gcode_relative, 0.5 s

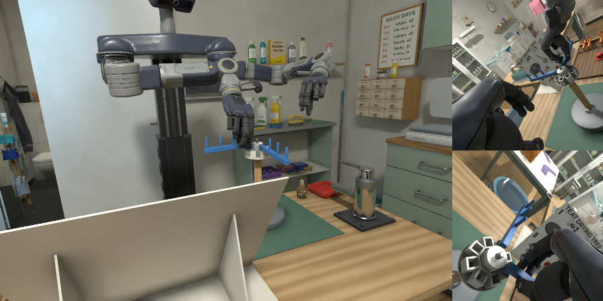R 507 106 250, 4 -14 -99, 100 3 4, 7, tips 16 35 124, 24 56 126, 7 57 125, -11 43 56, -22 42 51. L 444 376 322, 22 -27 -94, -60 72 -35, 40, tips 15 -19 125, 24 -74 125, 6 -74 125, -10 -40 66, -21 -39 59. Base. Camera 1178 -178 402, -92 32 -23, 34 94 -5

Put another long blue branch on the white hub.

T1 G91 G1 X17.6 Y4.2 Z-3.4 A0.2 B-0.3 C19.9 S0.0
T2 G91 G1 X0.0 Y0.0 Z0.0 A0.0 B0.0 C0.0 S39.3
